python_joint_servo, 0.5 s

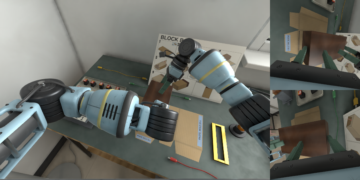R joints 86 20 -48 61 80 -99 -40, 588 -136 118, -21 43 -88, 92 -23 -33, 80. L joints 97 3 -95 109 39 -99 169, 431 -70 116, 57 -2 -82, 74 -43 52, 52. Torso joints 435. Base. Head 0 49. Camera 177 0 563, 66 0 -75, 0 -100 0
right.servo_j([1.497, 0.341, -0.837, 1.057, 1.395, -1.736, -0.697])
right.gripper.move(0.080)
left.servo_j([1.700, 0.045, -1.653, 1.904, 0.685, -1.721, 2.946])
left.gripper.move(0.052)
torso.move(0.435)
base.move(0.000, 0.000, 0.000)
head.move(-0.001, 0.851)

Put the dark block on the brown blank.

right.servo_j([1.481, 0.320, -0.850, 1.013, 1.399, -1.732, -0.747])
right.gripper.move(0.078)
left.servo_j([1.630, 0.049, -1.653, 1.880, 0.579, -1.713, 2.929])
left.gripper.move(0.050)
